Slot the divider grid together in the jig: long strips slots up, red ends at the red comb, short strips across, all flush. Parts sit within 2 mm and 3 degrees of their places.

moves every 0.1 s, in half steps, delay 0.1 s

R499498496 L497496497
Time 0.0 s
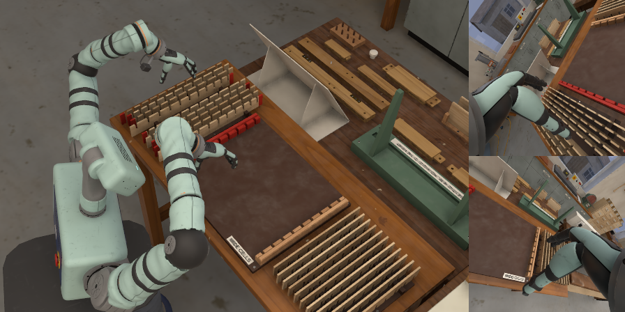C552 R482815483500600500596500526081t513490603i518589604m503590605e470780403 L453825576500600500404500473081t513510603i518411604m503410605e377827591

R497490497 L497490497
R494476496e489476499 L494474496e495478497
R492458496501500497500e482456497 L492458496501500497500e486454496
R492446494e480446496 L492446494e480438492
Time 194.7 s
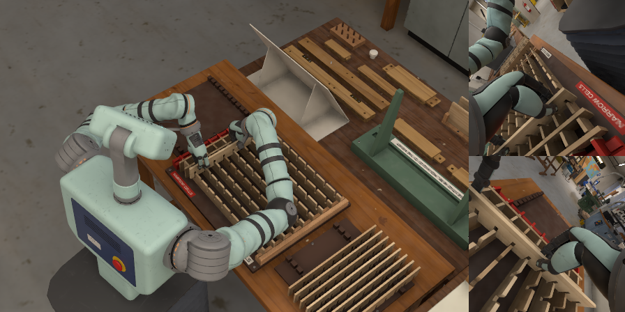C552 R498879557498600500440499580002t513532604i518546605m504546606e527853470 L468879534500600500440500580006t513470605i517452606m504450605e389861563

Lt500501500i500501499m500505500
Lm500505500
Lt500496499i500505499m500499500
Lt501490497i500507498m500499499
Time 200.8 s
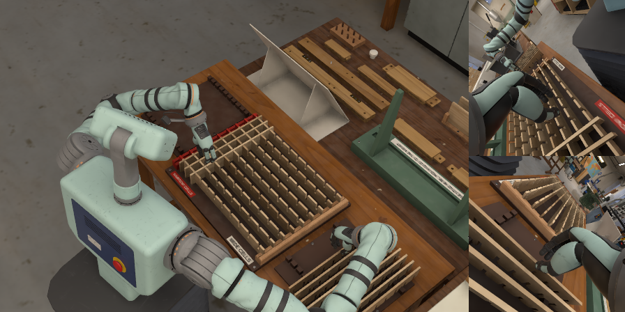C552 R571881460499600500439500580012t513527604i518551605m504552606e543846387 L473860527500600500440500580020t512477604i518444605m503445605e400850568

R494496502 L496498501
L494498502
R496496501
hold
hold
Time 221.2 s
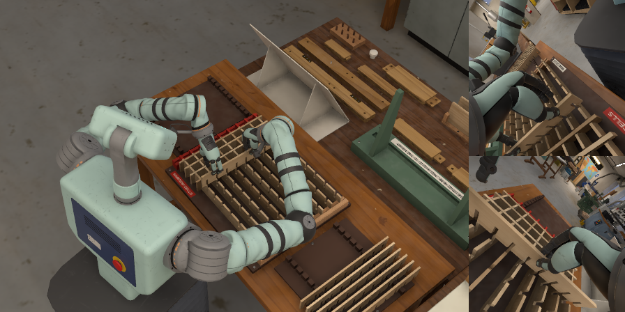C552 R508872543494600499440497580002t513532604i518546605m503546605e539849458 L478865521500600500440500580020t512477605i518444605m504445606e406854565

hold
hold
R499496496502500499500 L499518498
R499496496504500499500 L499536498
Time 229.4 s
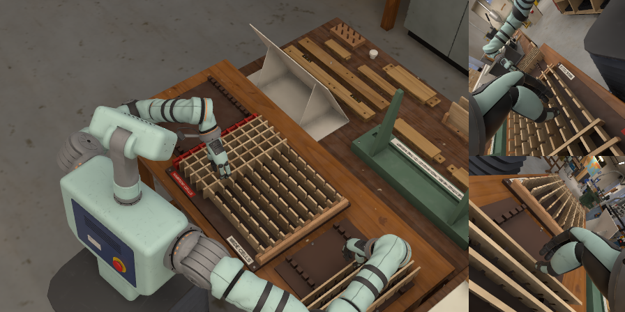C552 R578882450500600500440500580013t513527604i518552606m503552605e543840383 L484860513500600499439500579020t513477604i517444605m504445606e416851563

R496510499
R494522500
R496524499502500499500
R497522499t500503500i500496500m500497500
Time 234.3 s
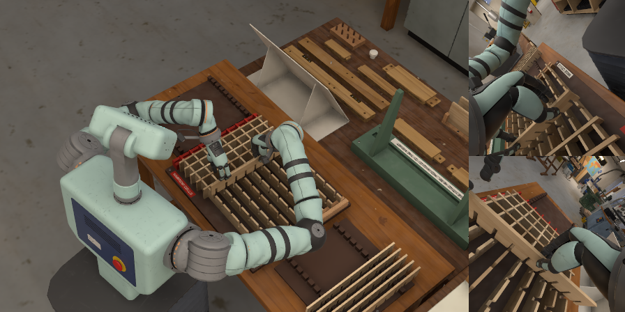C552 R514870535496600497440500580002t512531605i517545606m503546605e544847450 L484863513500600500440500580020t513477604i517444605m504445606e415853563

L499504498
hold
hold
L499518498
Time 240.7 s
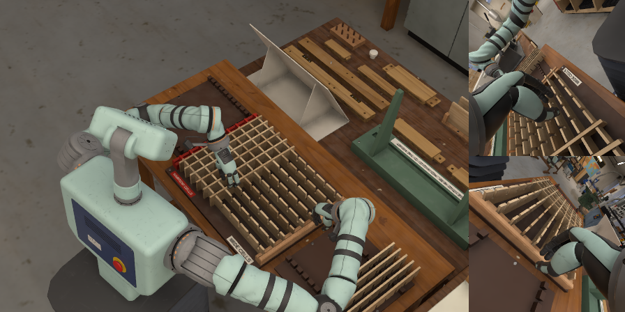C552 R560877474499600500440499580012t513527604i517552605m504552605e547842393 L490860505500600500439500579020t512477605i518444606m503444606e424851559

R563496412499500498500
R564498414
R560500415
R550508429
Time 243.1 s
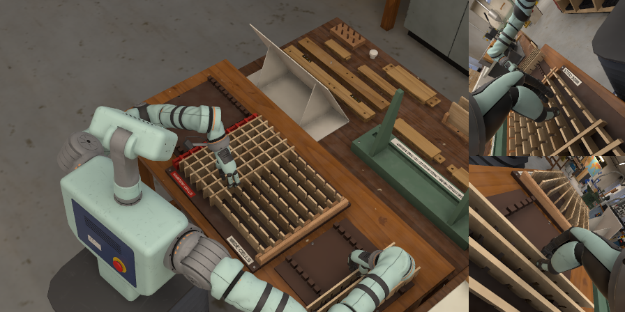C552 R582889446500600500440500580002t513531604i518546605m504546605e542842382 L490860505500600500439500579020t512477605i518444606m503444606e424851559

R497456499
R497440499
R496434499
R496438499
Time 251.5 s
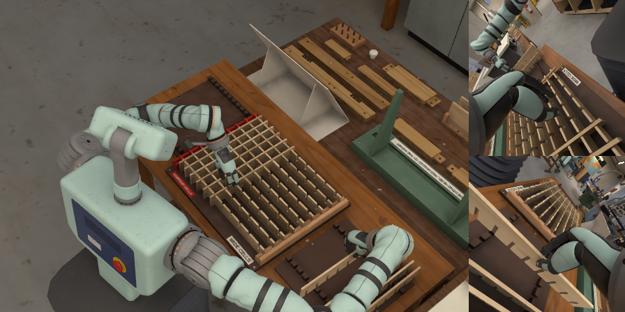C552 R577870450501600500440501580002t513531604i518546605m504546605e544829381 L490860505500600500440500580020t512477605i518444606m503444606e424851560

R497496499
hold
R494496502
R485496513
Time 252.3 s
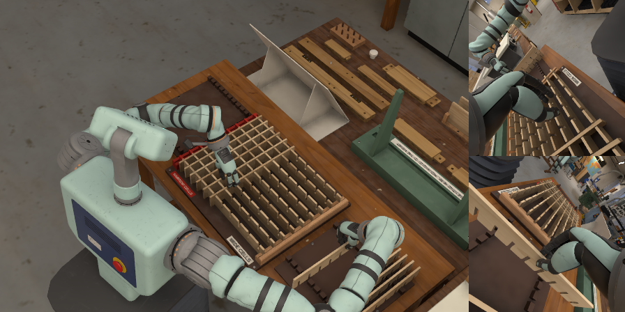C552 R571870459500600499440501580002t513531604i518546605m504546605e545830383 L490860505500600500440500580020t512477605i518444606m503444606e424851560

R437494582
R437494582 L497498499
R436494580
R436494580
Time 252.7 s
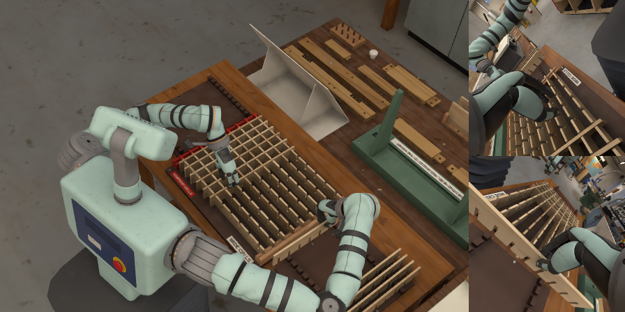C552 R558869476500600498440501580002t513531604i518546605m504546605e548835392 L490860505500600500440500580020t512477605i518444606m503444606e425851560

R437494582501500502500
R435494583
R437494582
R437494582e502526583
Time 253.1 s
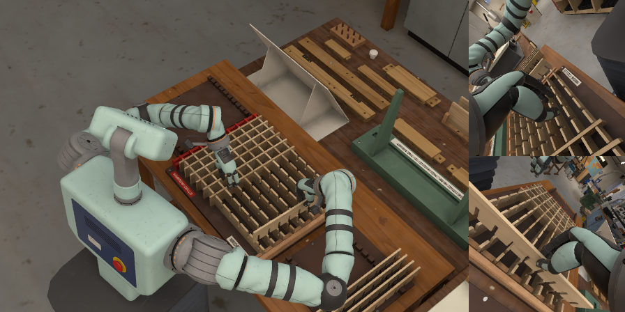C552 R545869494499600498439501580002t513531604i518546605m504546605e552839406 L490860505500600500440500580020t512477605i518444606m503444606e425851560

R437496582503498501500
R435496583
R437496582501500502500
R438496580 L496502501
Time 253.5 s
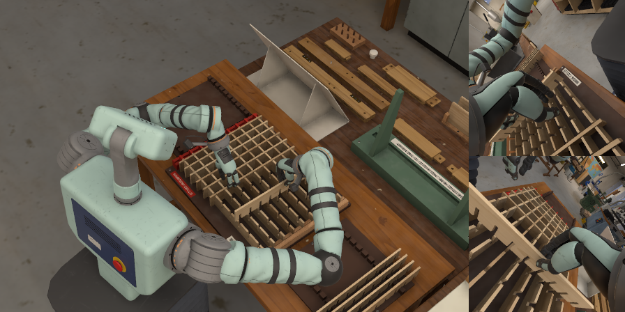C552 R533869510498600498439500579002t513531604i518546605m504546605e552843424 L490860505500600500440500580020t512477605i518444606m503444606e425850559

R442498572 L496506501
R455504555 L497514499
R471510535 L497518497
R486512515 L497516497
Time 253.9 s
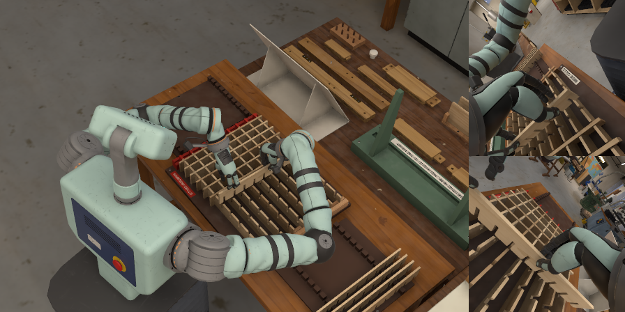C552 R521870527497600498439500579002t513531604i518546605m504545605e549844440 L490863505500600500440500580020t512477605i518444606m503444606e424852559

R494510502 L499510498
R497506499 L499504498
hold
hold
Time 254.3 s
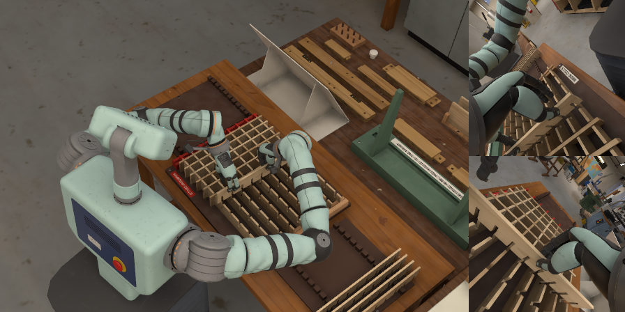C552 R520872528497600498439500579002t513531604i518546605m504545605e547846442 L490865505500600500440500580020t512477605i518444606m503444606e423854558

hold
R499496498502500499500 L497518499
R499496498503498497500 L497536499
R497500499503498497500 L497530499
R497504499503500497500 L497518499
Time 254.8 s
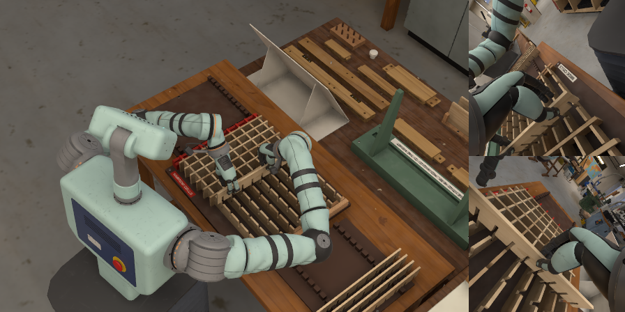C552 R520872528498600500438499579002t513531604i518546605m504545605e547846442 L490870505500600500440500580020t512477605i518444606m503444606e422857557

R497514499t501510497m500494497 L497512499e495520491
R497524499 L497512499
R497522499 L497520499
R499516498 L497528499t500496500i500505500m500504500
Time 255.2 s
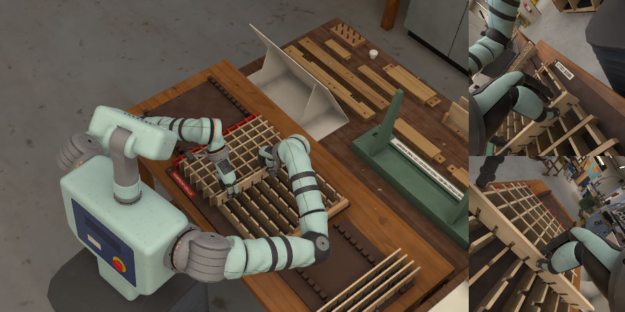C552 R520875528500600501438499579002t513531604i518546605m504545605e547849441 L490873505500600500440500580020t512477605i518444606m503444606e420861556

R497508499 L497520499t500494500i500507500m500506500
L498508501i500507500m500506500
L498502501t500495500i500508500m500506500
Lt500495500i500508500m500506500
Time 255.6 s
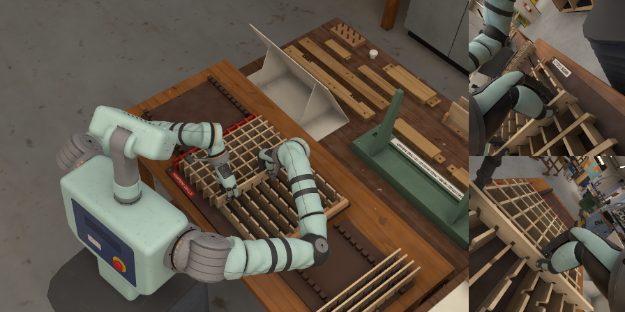C552 R520878528500600501438499579002t513531604i518545605m504545605e546850440 L490878505500600500440500580010t512472605i518450606m503449606e419864554

Lt500495500m500506500
Lt500498499i499505498m501501499
Lt501493497i499505498m501501498
Lt501488495i499506497m500502498
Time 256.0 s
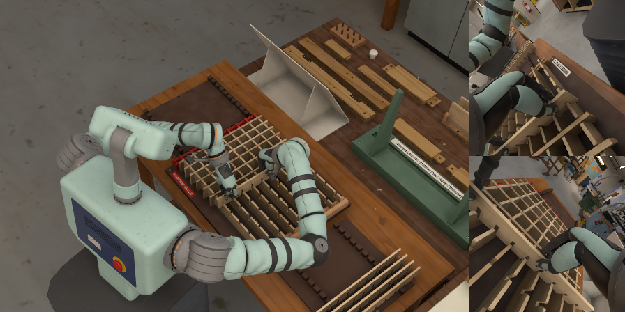C552 R520878528500600501438499579002t513531604i518545605m504545605e546850440 L490879505500600500440500580003t512471605i518456606m503455606e419864554

Lt502485495i500507498m500503499
Lt502486496i500506498
Lt502488496m500502499
Lt501488496
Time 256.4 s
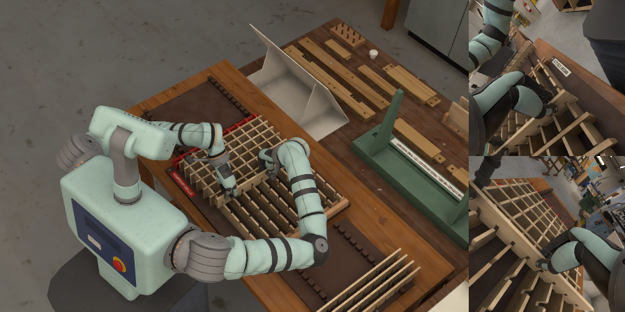C552 R520878528500600501438499579002t513531604i518545605m504545605e546850441 L490879505500600500440500580002t512470605i518457606m503455605e419864554

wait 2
R497498499500498500500t500511497i499494498 L499498496497498499500
R497500499 L499500496
R497502499497498499500 L499502496499498498500
R497502499497496499500 L499502496499498498500
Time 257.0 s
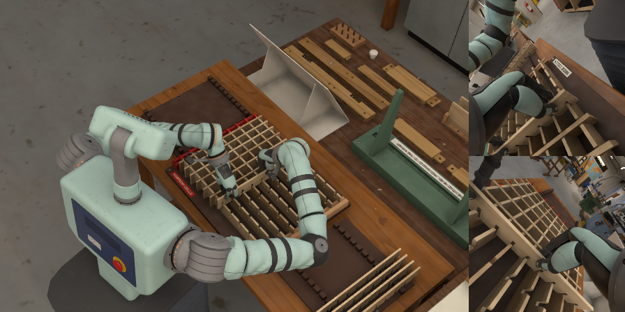C552 R520879528500600501437499578002t513531605i518545605m504545605e546850441 L490879505500600499439501579002t512470605i519456606m503455605e418865554

R496506499 L499506496
R497510499 L497510499
R499514498 L497516499
R497520499 L497520499
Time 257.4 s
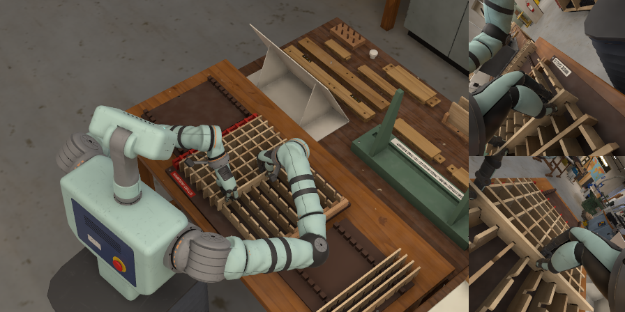C552 R520881528500600500436500577002t513531605i518545605m504545605e546851441 L490880504501600499438502579002t512470605i519456606m503455605e417867553

R497522499 L497522499
R497522499 L497522499
R497512499 L497514499
hold
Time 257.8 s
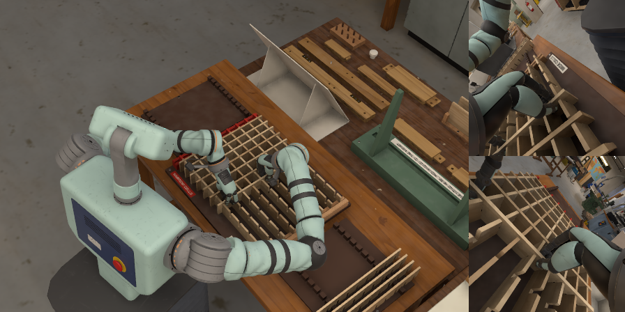C552 R520886528500600500436500577002t513531605i518546605m504545605e545854440 L490886504501600499438502579002t512470605i519456606m503455605e416870551

hold
R498500501t500506498i500497499m500498499 Lt501494498i499504498m500502499
R498502501t501500500i500499500m500499500 L499500498t501500500i500501500m500501500
Rt500499500i500501500m500501500 Lt500501500i500499500m500499500
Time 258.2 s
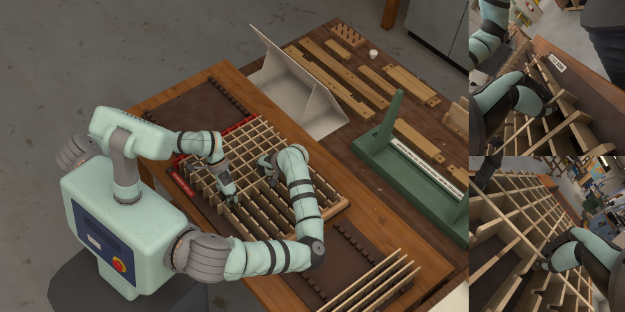C552 R520887528500600500436500577002t513531605i518546605m504545605e544854440 L490887504501600499439502579002t512470605i518456606m503455605e415870551

R499498498t500499500i500502500m500502500 Lt500501500i500498501m500498500
R499488498t500498500i500503500m500503500 L498490501t500501500i500497500m500497500
R499478498t500498500i500503500m500503500 L497476499t500499500i500499500m500499500e507494502
R501464496t500497500i500504500m500504500 L499460496t500505499i500494499m500494500
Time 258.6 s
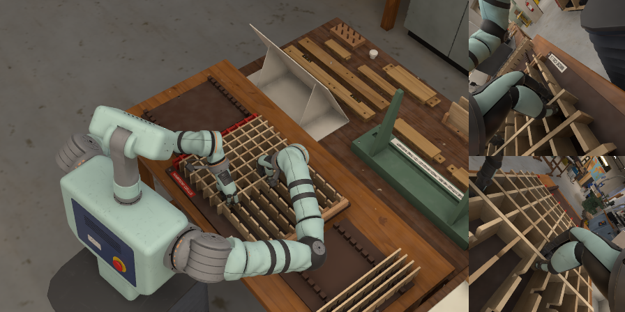C552 R520886528500600500436500577006t513529605i518548605m504547605e545854440 L490886504501600499438502579006t512472605i518454606m503453605e416870551

R506456487e509484497 L502444493t500507500i500489500m500492501
R519460468t500499499 L510430484t500505500i499491500
R534472451500502500500t500500499m500501500 L519422475501500502500t500502500
R551484431m500501500 L523424469501502502500i499499499
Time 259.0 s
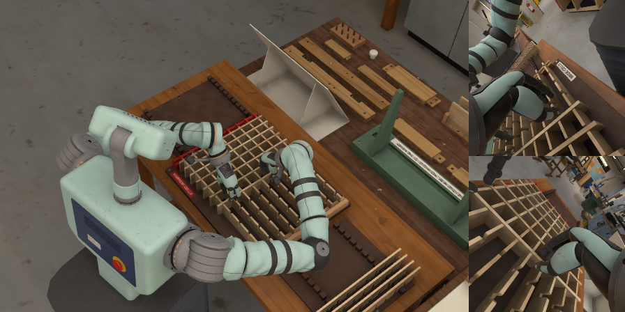C552 R523878523500600500436500577012t513526605i518551605m504551605e547851438 L492873502501600499438502579020t512478605i518445606m503446605e421863554

R559492417 L521434468501502502500i500500499e552450498
R560496415 L513454477e536468494
R560498415498502501500 L506472487e520482496
R561498417
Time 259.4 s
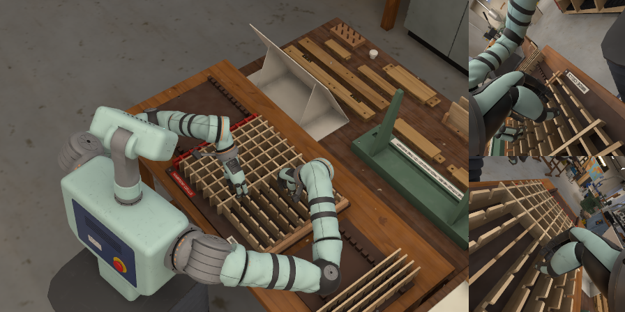C552 R536877506500600500437500578013t513526604i518552605m504552605e551848420 L496861496499600500439500579020t512477604i518444605m503445606e432852554

R561496417 L496494501
R562496414t500501500
R562498414499502498500 L497498499502502499500
R562498414
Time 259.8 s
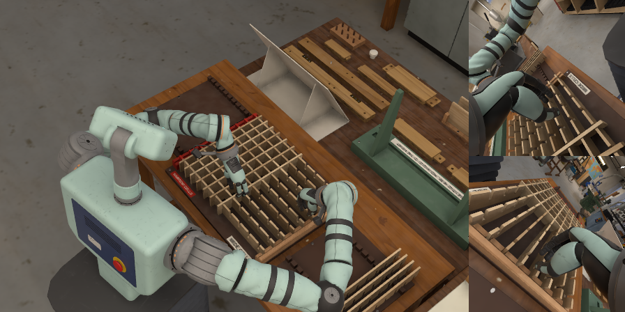C552 R550877487500600500438500578012t513527604i518552605m504552605e550843403 L496860496500600499439500579020t512477604i518444605m503445606e433851554

R562498414 L497496499500500500500
R562498414498502501500e484484453
R562496414 L496498501
R562496414
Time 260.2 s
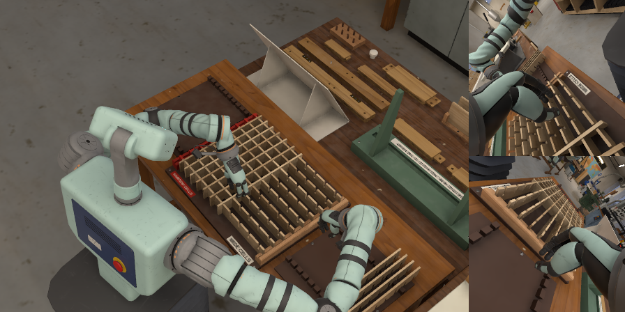C552 R565877469500600501439500579012t513527604i518552605m504552605e547838389 L496860496500600500440500580020t512477604i518444605m503445606e433851554

R562498414
R560500415497502499500
R559500417
R549508431
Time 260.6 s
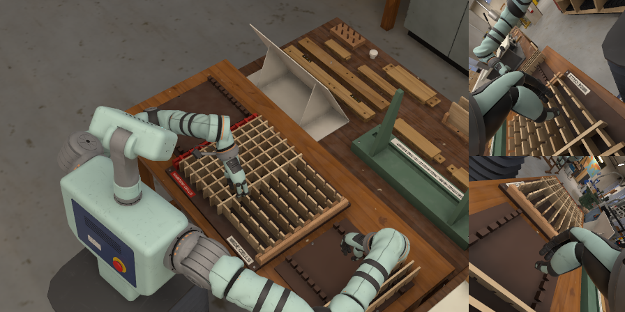C552 R578877450500600500440500580012t513527604i518552605m504552605e544833382 L496860496500600500440500580020t512477604i518444605m503445606e433851554

R536518448
R520522470
R506518487
R499510496
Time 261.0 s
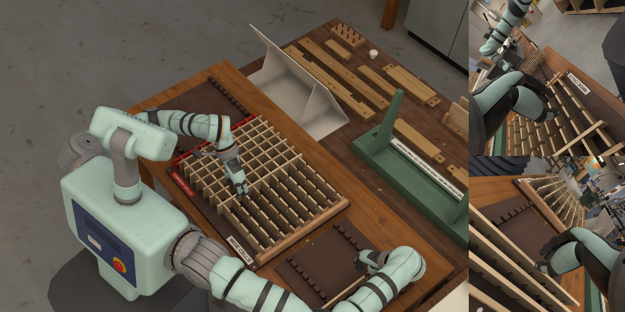C552 R586881441500600500440500580012t513527604i518552605m504552605e543834381 L496861496500600500440500580020t512477604i518444605m503445606e433851554

R497502499500502500500
hold
hold
R495508497
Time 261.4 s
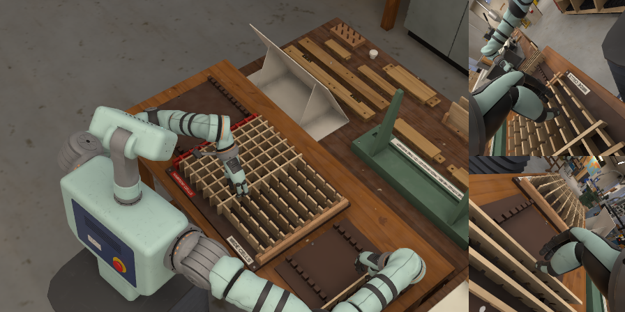C552 R586882440500600500440500580012t513527604i518552605m504552605e543835381 L496860496500600500440500580020t512477604i518444605m503445606e433851554

R493522498
R496524499
R496518499t500502500i500497500m500497500
R496512499t500504500i500495500m500495500
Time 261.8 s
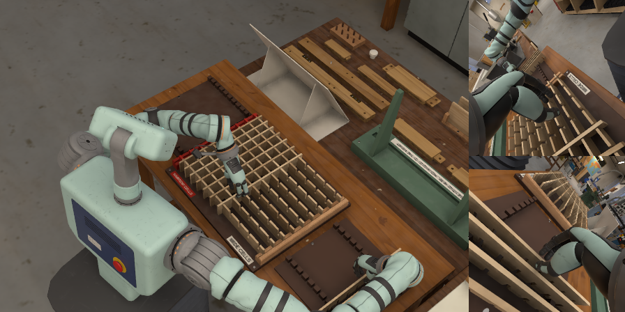C552 R585887440500600500440500580012t513527604i518551605m504552605e543837381 L496860496500600500440500580020t512477604i518444605m503445606e433851554

R497506499i500495500m500495500
Rt500504500i500494500m500495500
Rt500500501i500494500m500494500
Rt500502499i499498499m500499499
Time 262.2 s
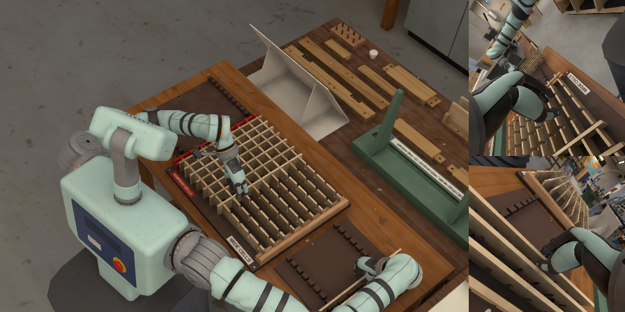C552 R585889440500600500440500580004t513530604i518547606m504547606e543839381 L496860496500600500440500580020t512477604i518444605m503445606e433851554

Rt500508497i499496497m500499498
Rt501513495i499495496m500499498
Rt501511496
R496486501t501511496i499493497m500496498
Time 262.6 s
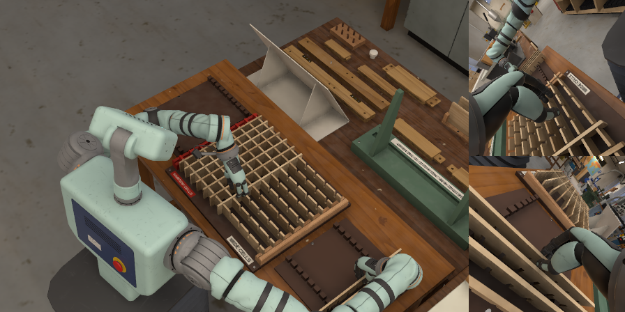C552 R585889440500600500440500580002t513532604i518546605m503546605e543839381 L496861496500600500440500580020t512477604i518444605m503445606e433851554

R496472501t501510497
R496454499
R496442499
R497436499
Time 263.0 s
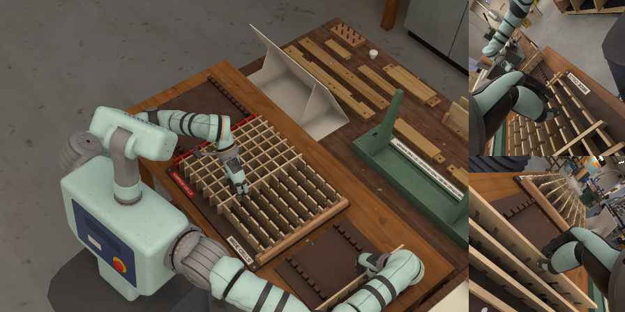C552 R585882440500600500441500580002t513532604i517546605m503546605e543836381 L496860496500600500440500580020t512477604i518444605m503445606e433851554

R497438499
R496450501
R496466499
R497482499
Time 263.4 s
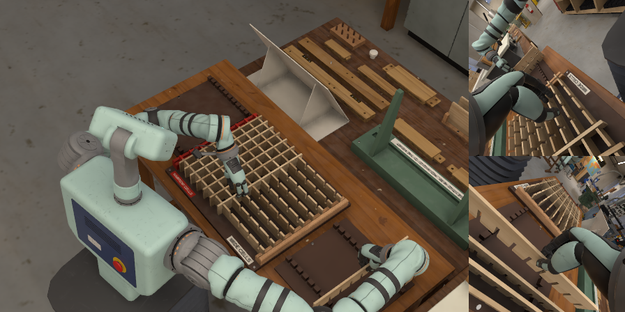C552 R585872440500600500440500580002t513532604i517546605m503546605e543829380 L496860496500600500440500580020t512477604i518444605m503445606e433851554

hold
hold
R485496513500498500500 L498496501
R472496530 L496494501
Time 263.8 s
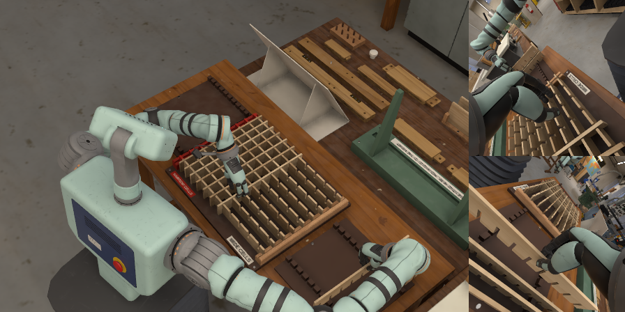C552 R585870441500600500440500580002t513532604i517546605m503546605e544827380 L496860496500600500440500580020t512477604i518444605m503445606e433851554

R456496552
R444494571501500502500 L496496501501500497500
R438494580
R436494580501498502500
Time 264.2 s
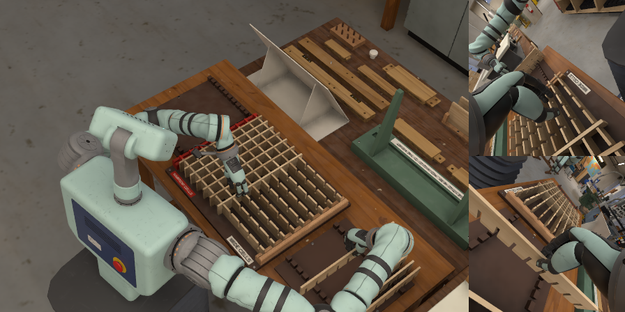C552 R576870453500600499440500580002t513532604i517546605m503546605e544829382 L496860496500600500440500580020t512477604i518444605m503445606e432850554

R435494583
R435496583501500502500
R435494583501500502500
R433494583501498502500
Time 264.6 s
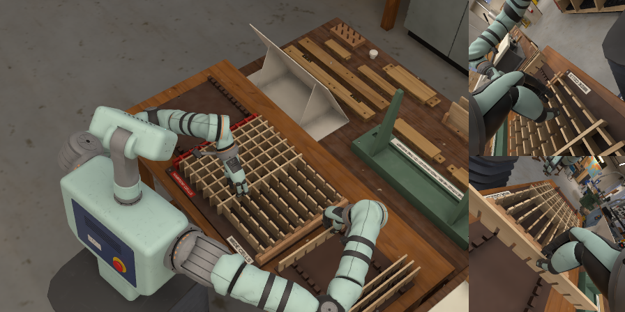C552 R562870471499600498439500579002t513532604i517546605m503546605e547833389 L496860496500600500440500580020t512477604i518444605m503445606e433850554

R433494583
R435494583
R435494583501500502500
R435496583
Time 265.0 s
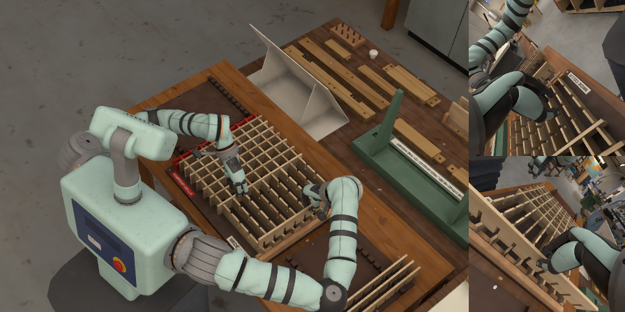C552 R548869490498600498438500579002t513532604i517546605m503546605e551838402 L496860496500600500440500580020t512477604i518444605m503445606e433850554

R435496585501498502500
R435494585t500510496i500492497m500497499 L496498499
R436496580 L496502499
R438498575500500500500 L497506499
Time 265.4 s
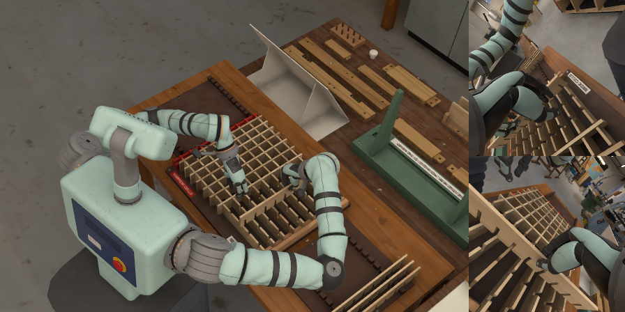C552 R534869508496600497437500578002t513532604i518546605m503546605e552841420 L496860497500600500440500580020t512477604i518444605m503445606e433850554

R454504557 L497514499
R468510538501500502500 L497518499
R483512518 L497516499
R495510504 L497512499
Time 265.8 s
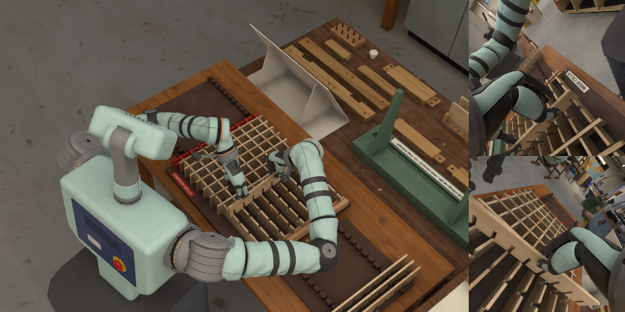C552 R526871519496600497437500578002t512532604i518546605m503546605e551843433 L496864497500600500440500580020t512477604i518444605m503445606e432853554

R497506499
R497500499
hold
hold
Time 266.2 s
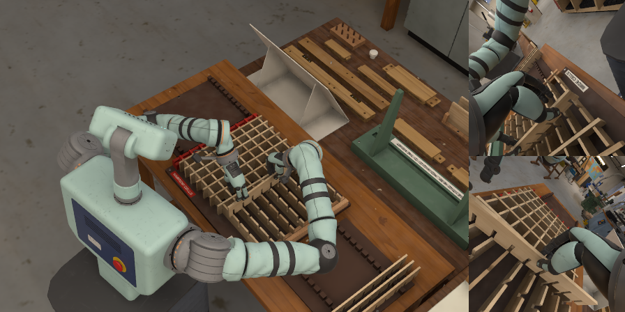C552 R526873519495600497437499578002t512532604i518545605m503546605e550845433 L496865496500600500440500580020t512477604i518444605m503445606e431854553

R497496499503504501500 L497518499500502500500
R499494496506508504500 L497536499
R499496496504508505500 L496530499e490530489
R499504498504508505500 L496516499
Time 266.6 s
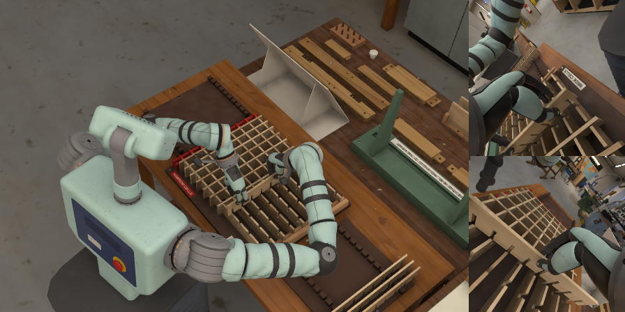C552 R526872519494600499439497580002t512532604i518545605m503546605e550846432 L496870496500600500440500580020t512477604i518444605m503445606e430857552

R497514499 L497510499498500501500
R497522499 L498510501
R497522499e491522503 L498520501
R498516501 L497530499t500497500i500502500m500504500
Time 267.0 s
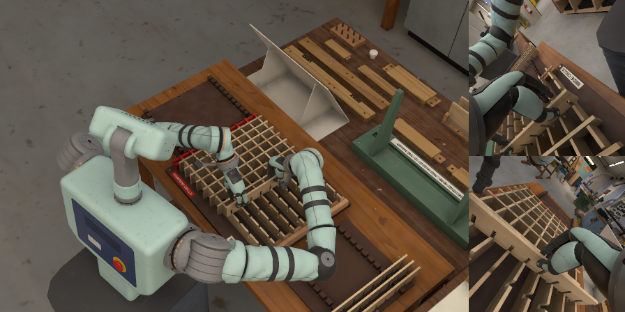C552 R526877519491600501442494582002t512532604i518545605m503546605e549849430 L496874496500600499440501580020t512477604i518444605m503445606e429861551

R496508499t502510497 L496522499t500495500i500504500m500506500
L496508499i500504500m500506499
L497500499t500496500i500504500m500506499
Lt500496500i500504500m500506500
